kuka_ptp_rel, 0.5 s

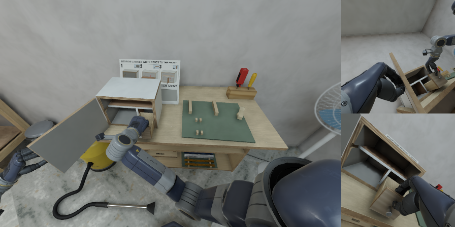R joints -34 31 -9 86 -53 -87 59, 562 -29 99, 40 -20 -90, 79 -43 44, 9, tips 14 33 124, 24 57 126, 6 58 126, -10 43 56, -22 42 51. L joints 56 66 -118 25 30 103 59, 537 339 114, 41 -86 -29, -13 26 -96, 8, tips 19 -34 124, 20 -55 125, 4 -59 127, -12 -50 122, -28 -52 109. Torso joints 581. Base. Head -20 43. Camera 111 -26 598, 69 -25 -68, -34 -94 0

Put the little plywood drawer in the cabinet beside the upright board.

R: PTP_REL {A1 4.19, A2 3.40, A3 2.03, A4 -5.04, A5 3.17, A6 5.67, A7 -2.62}
R: GRIP(0.0)
L: GRIP(0.0)
